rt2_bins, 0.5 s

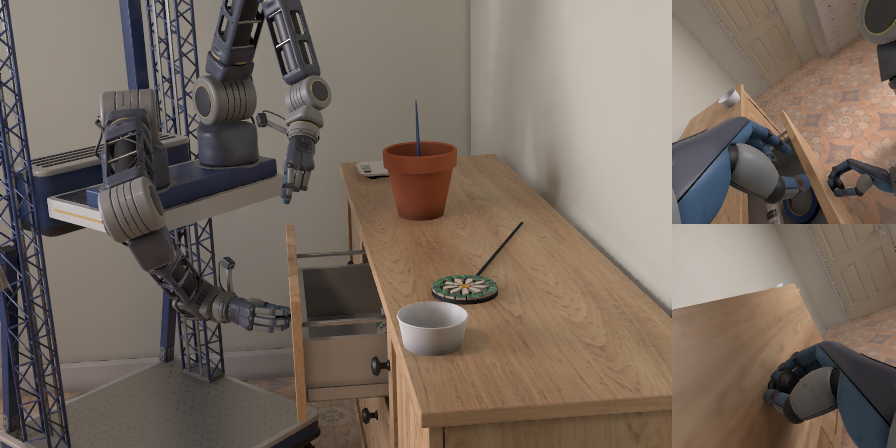R 599 -104 663, 70 70 -14, 71 -70 8, 8, tips 13 28 103, 18 49 103, 3 49 104, -10 47 102. L 584 -67 893, -17 -25 -95, -77 63 -3, 18, tips 13 -18 104, 13 -61 105, 6 -37 63, -8 -34 56. Camera 1846 -1334 1369, -64 71 -29, 75 66 -4

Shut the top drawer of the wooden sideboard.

0 183 183 128 128 128 128 255 128 128 128 128 128 128 128 128 128 128 128 128 110 145 150 128 128 128 195 128 128 128 128 128 128 128 128 128 128 128 128
